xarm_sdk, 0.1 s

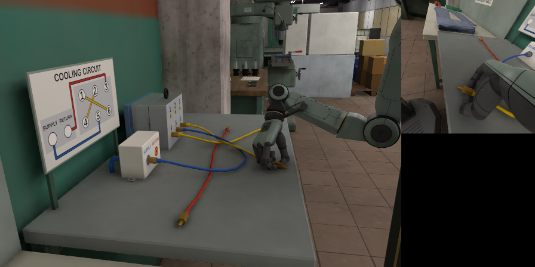R 191 328 838, -29 -18 -94, -46 89 -3, 12, tips 22 33 129, 24 76 130, 8 52 89, -13 48 80. Base. Camera -711 792 1277, 93 -21 -30, -23 -97 -3
arm.set_servo_cartesian([191.0, 327.9, 837.5, -178.0, -19.7, -153.1])
arm.set_gripper_position(89)
arm.move_thumb(22.3, 32.9, 128.7)
arm.move_index(23.8, 75.9, 130.2)
arm.move_middle(7.7, 52.2, 89.0)
arm.move_ring(-13.3, 48.3, 79.6)
base.move(0.0, 0.0, 0.0)

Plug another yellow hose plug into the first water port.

arm.set_servo_cartesian([191.2, 326.8, 836.4, -177.8, -19.8, -153.2])
arm.set_gripper_position(50)
arm.move_thumb(22.3, 36.9, 128.7)
arm.move_index(23.8, 71.4, 130.2)
arm.move_middle(7.7, 52.2, 90.0)
arm.move_ring(-13.3, 48.7, 79.5)
base.move(-0.1, 0.0, 0.0)
